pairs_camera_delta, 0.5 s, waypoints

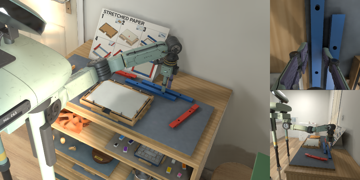R 158 -18 1537, -8 77 63, -48 52 -71, 34. Base. Camera 981, 8 -77 -63

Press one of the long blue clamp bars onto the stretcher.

position x=+0 y=+4 z=+3 rotation rx=-0.1 ry=+0.0 rz=+0.0 grip=-34 | base forward=+0 left=+0 turn_left=+0.0
